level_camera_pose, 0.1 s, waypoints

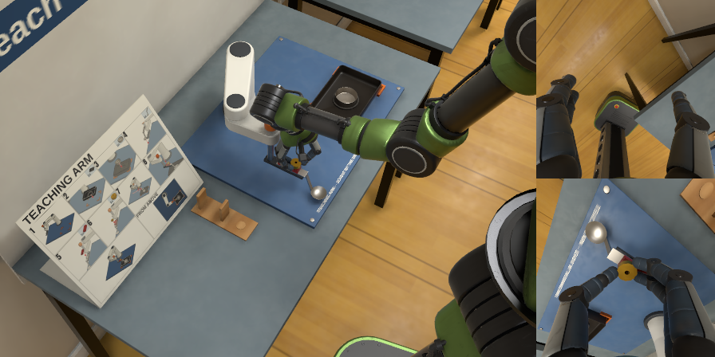R 83 1193 881, 0 100 0, -99 0 -16, 19, tips 0 -19 145, 12 18 146, -12 18 146. L -251 1133 198, -12 99 8, -19 -10 98, 126, tips 0 75 145, 12 -74 147, -12 -74 147. Base. Camera 2092, 1 82 57, 100 -1 0
R521798470500600500401500484019t500500500i500500500m500500500 L437783300488599508481490598126t500500500i500500500m500500500 B500500500

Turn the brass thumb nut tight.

R521798470500600500401500484004t500502499i500498499m500498499 L437784300488599508481490598126
